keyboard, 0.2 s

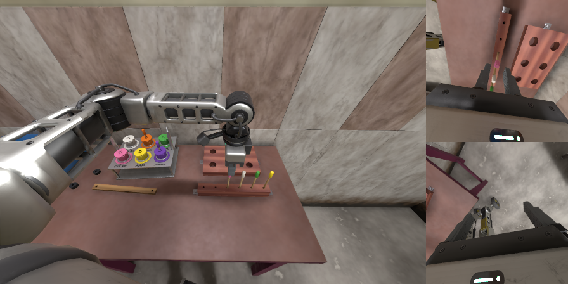R 449 289 26, 0 100 0, 81 0 -59, 110. L 58 366 279, 0 100 1, 6 -1 100, 29. Base. Camera 1342, 0 68 73, 100 0 0

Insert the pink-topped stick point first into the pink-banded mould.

L> f19 w1
